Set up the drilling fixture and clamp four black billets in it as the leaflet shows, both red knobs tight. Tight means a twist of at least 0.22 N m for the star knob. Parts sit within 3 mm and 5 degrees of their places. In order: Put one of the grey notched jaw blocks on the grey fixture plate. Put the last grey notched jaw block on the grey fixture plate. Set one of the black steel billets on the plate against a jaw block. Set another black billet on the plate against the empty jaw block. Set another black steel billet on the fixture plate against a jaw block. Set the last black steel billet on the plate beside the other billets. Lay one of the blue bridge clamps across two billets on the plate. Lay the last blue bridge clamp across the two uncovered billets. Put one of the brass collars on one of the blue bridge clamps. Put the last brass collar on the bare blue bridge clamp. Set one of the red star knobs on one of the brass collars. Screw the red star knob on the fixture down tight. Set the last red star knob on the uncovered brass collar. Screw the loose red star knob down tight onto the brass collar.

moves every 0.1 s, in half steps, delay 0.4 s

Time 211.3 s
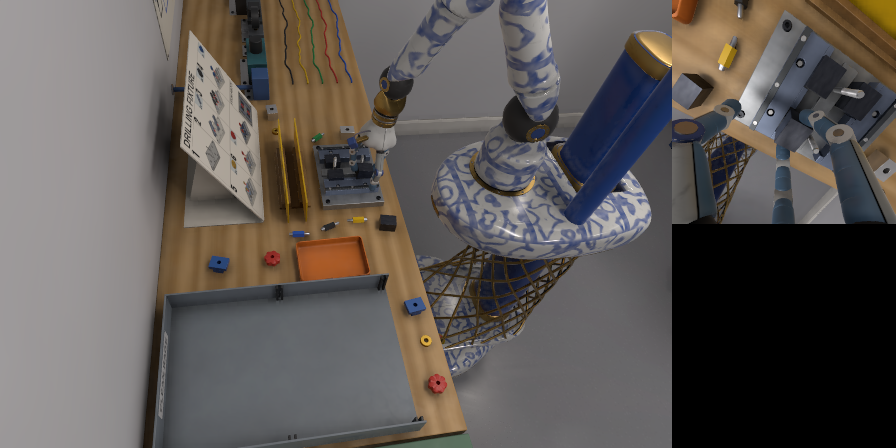C552 R534711461488599491481507598064t500439647i526514653m475513653e576577450

R498510498507500491500
R500508500
R498506500504500500500
R500504500
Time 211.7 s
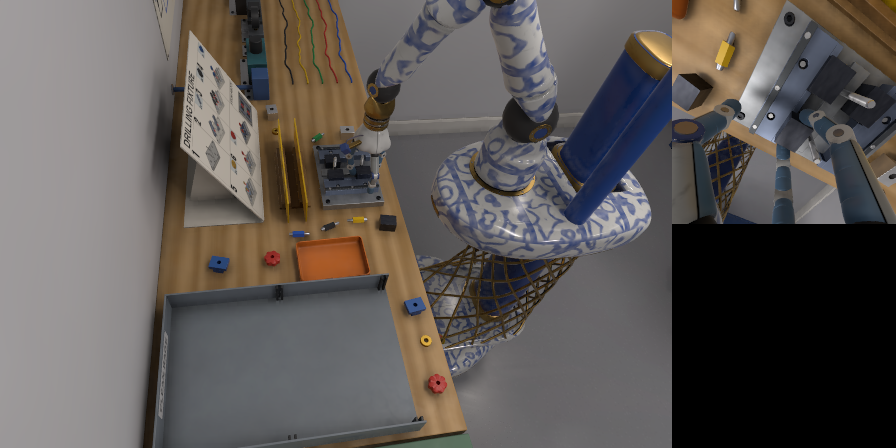C552 R533714460499600493482507598064t500439647i526514653m475513653e570581444

hold
hold
Ri505503499m495503499
Ri506504499m494504499
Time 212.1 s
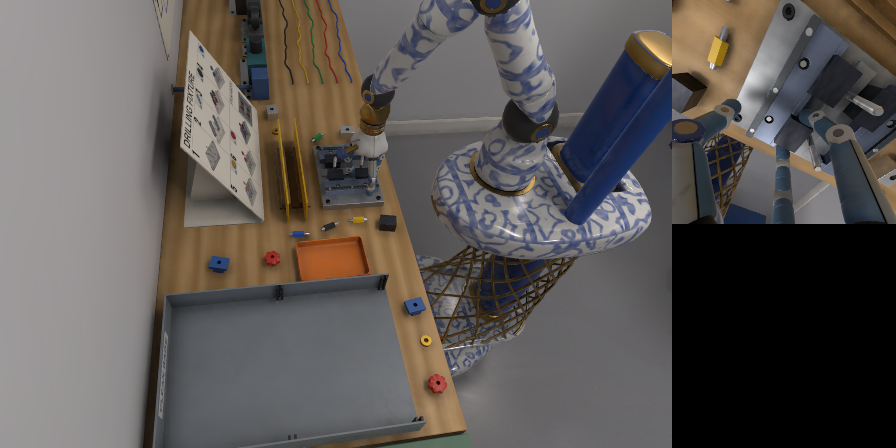C552 R533715460500600496482504598064t500439647i526514653m474513653e568582442

Ri506505499m495505499
Ri506504498m494504498
R500500500i505504498m495504498
Ri504502498m496502498
Ri501501498m499501498
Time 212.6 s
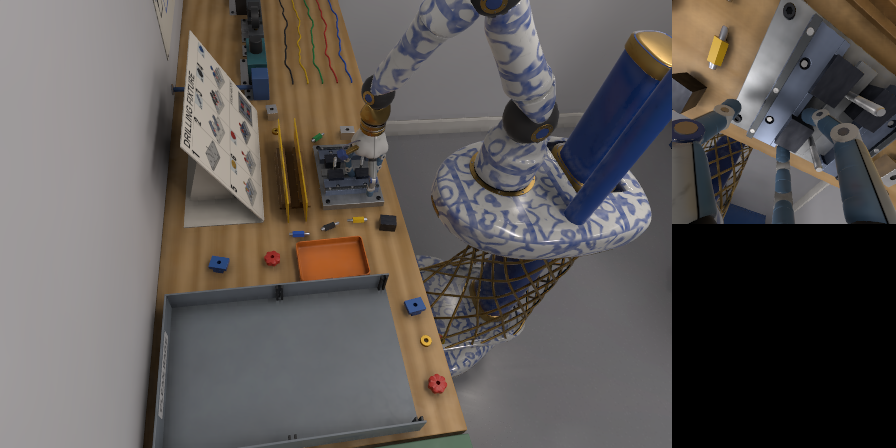C552 R533715460500600496482504598070t500439647i530516652m471516652e568582442

Ri499500498m501500498
Ri498499498m502499498
Ri498499498
Rm500500499
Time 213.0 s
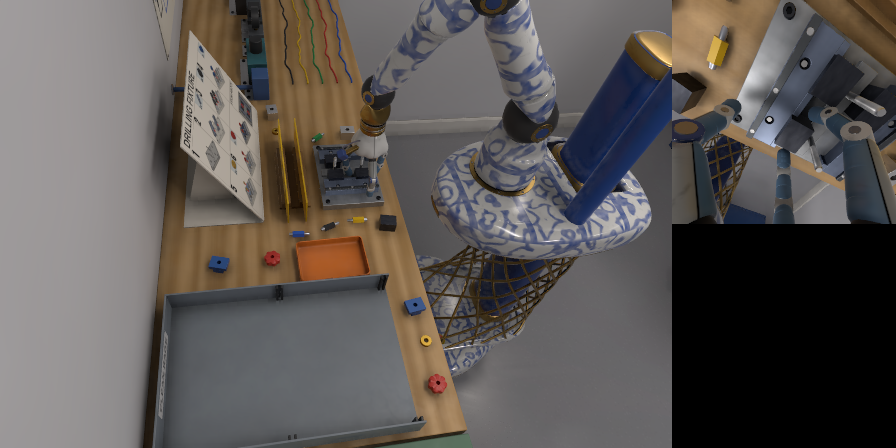C552 R533715460500600496482504598076t500439647i534520648m467519648e568582442

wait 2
R500496500
R500490500
R500484498
R503478494
R508474483502502500500
R515476469502506500500
R521478452502508500500
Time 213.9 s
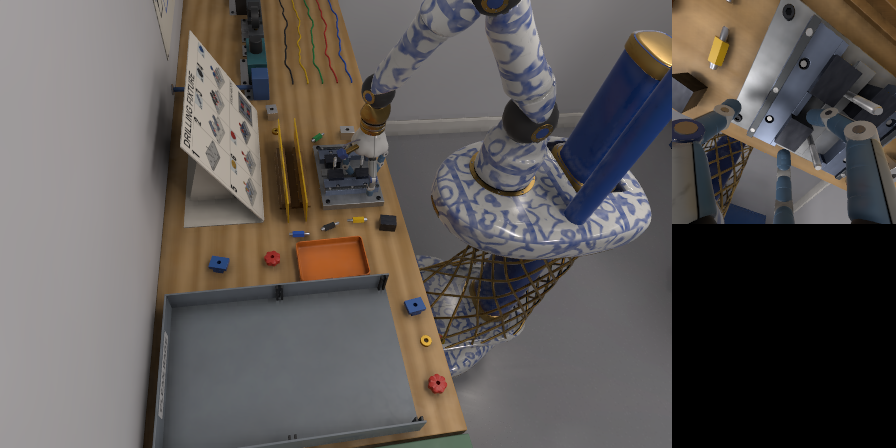C552 R533714460500600496482504598075t500439647i533519647m467519647e570581442

R527482436502510498500
R535492421502514498500
R540502412502514498500
R537508415502512498500e529498457
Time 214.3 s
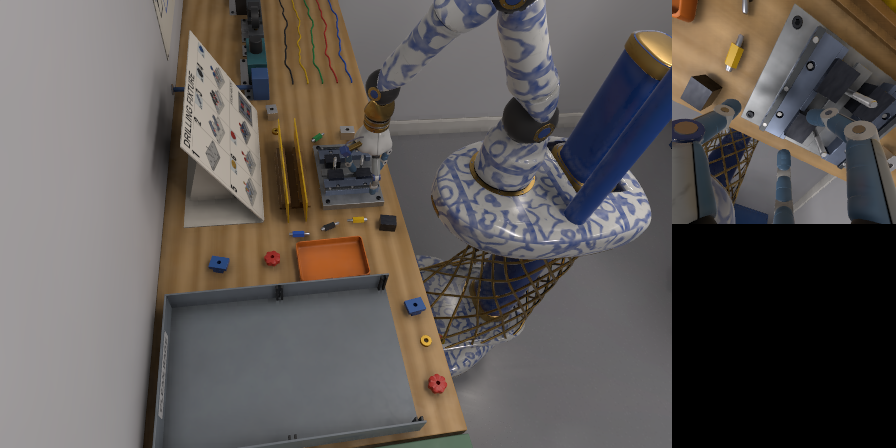C552 R535709456499600497484503599075t500439647i533519647m467519647e575578440

R532510429500512500500e520502460
R524510444500510500500e513502471
R516510460500508500500
R508508477
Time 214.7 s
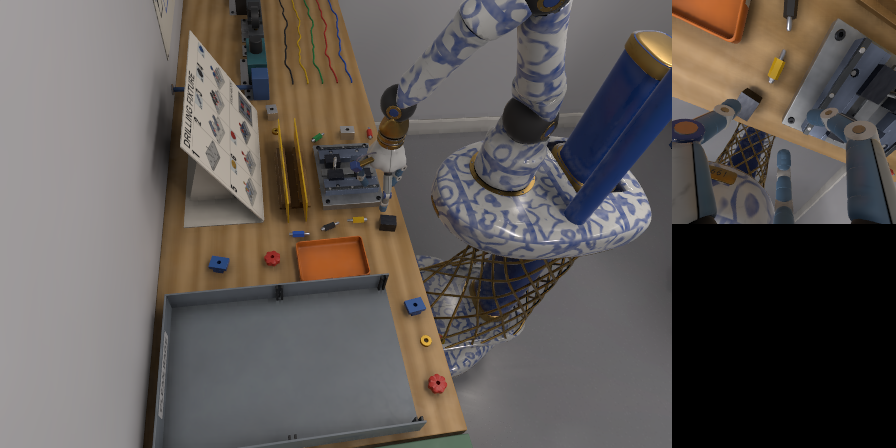C552 R543708437500600499494501600075t500439647i533519647m467519647e586576430

R505506488
R502504496
hold
hold
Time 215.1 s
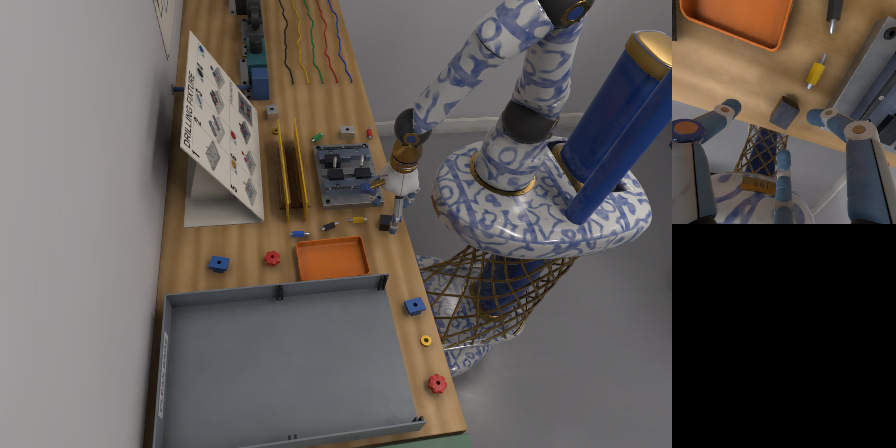C552 R548710426499600500501500600075t500439647i533519647m467519647e588576424

hold
R500504500
R498512498
R496522498500502498500
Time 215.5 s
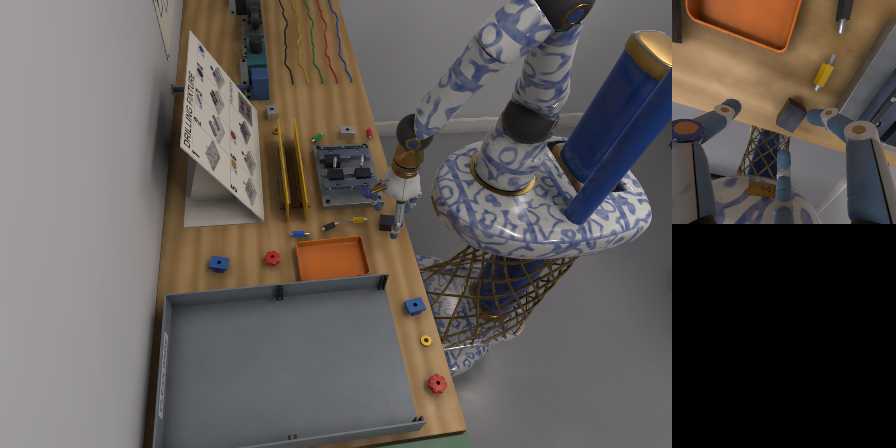C552 R548711426499600500501500600075t500439647i533519647m467519647e587576424

R496530498
R498532498
R500530500
R500522500
R500512500
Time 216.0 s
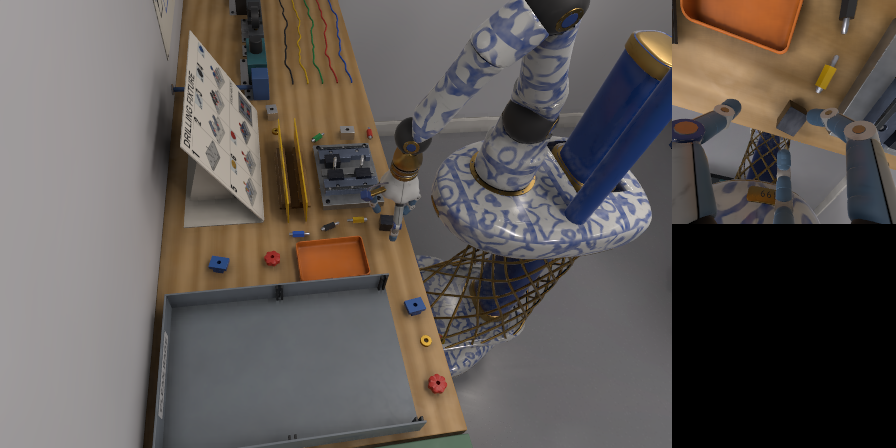C552 R548714425501600500502500600075t500439647i533519647m467519647e582579422

R500506500
hold
hold
hold
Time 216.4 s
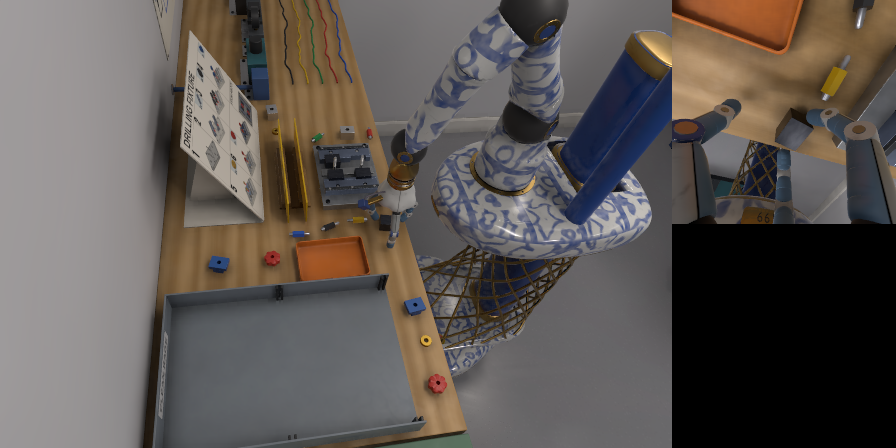C552 R548720425501600500502500600075t500439647i533519647m467519647e578582421

Ri492495500m508495500
Ri494496502m506497502
Ri494496502m506497502
Ri494497502m506497502
Ri493497502m506496502
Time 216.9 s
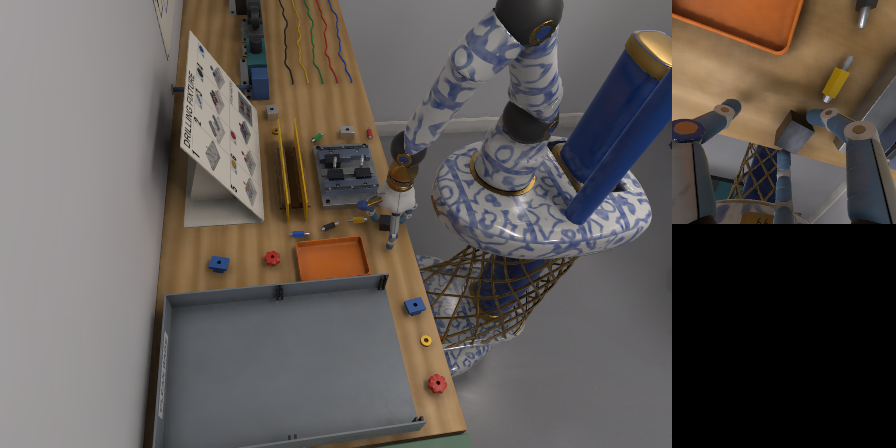C552 R548721425500600500502500600075t500439647i533519647m467519647e577582422

Rm506496501
Ri493498501m507497501
Ri490498500m508497501
Rm509498500
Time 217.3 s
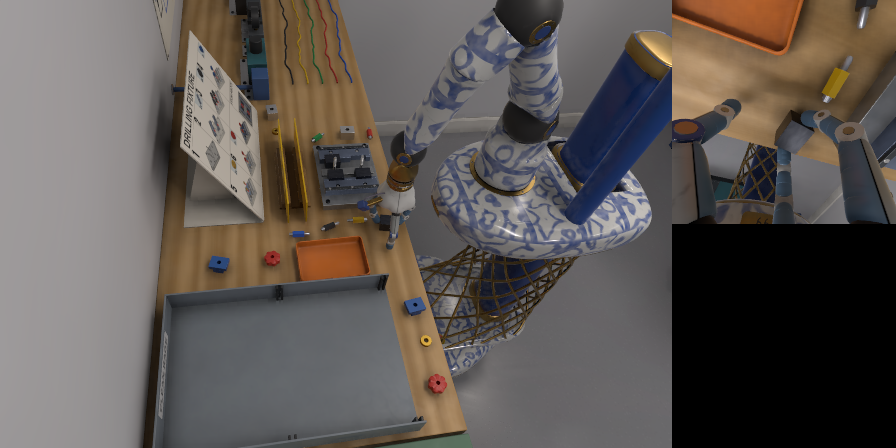C552 R548721425500600500502500600066t500439647i527515650m474515650e577582422

hold
Ri490498498m509498498
hold
R500500500
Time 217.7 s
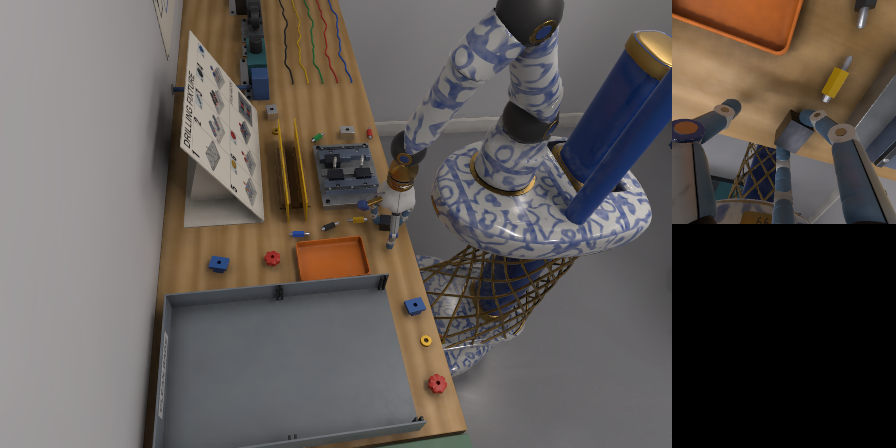C552 R548721425500600500502500600064t500439647i526514653m474513653e577582422

R500496500
R500492500
R500482502500496500500
R500474504500492502500
R497466510500484502500
R496460518502474500500
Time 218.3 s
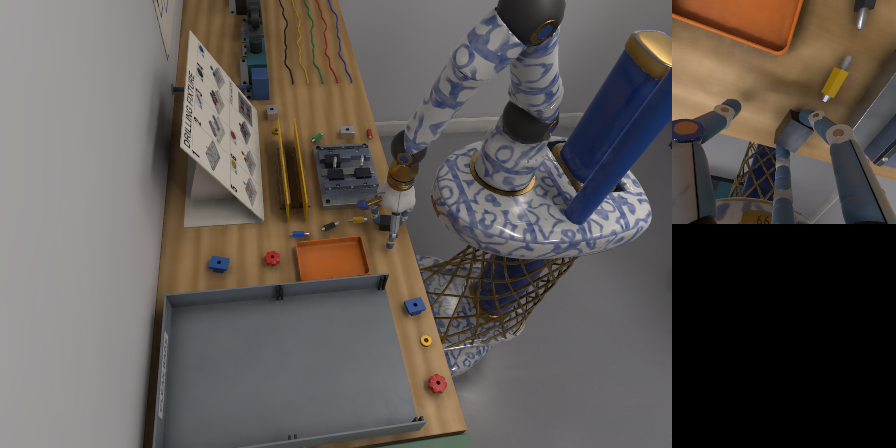C552 R548720425500600500502500600064t500439647i526514653m475513653e578582422

R493454523502462500500
R493452527502450502500
R490454535502440502500
R488456541504432502500
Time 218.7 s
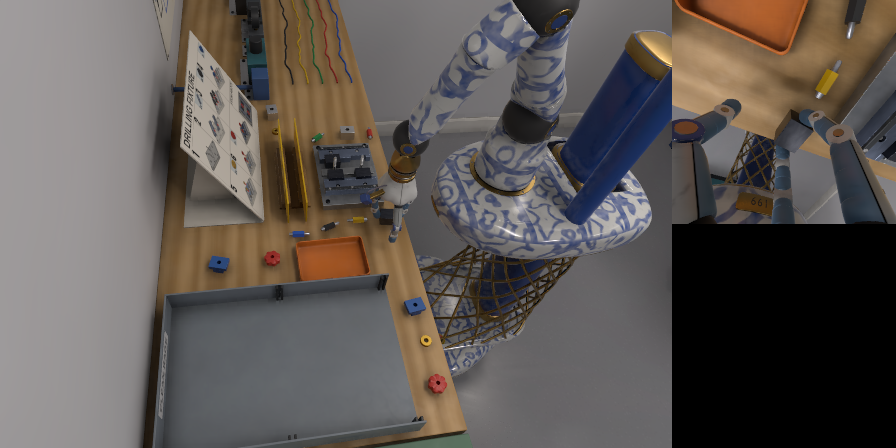C552 R547713427499600500489500599064t500439647i526514653m474513653e584577425

R488460541504428502500
R488462541504428502500
R487468543506428503500
R487476543506428501500
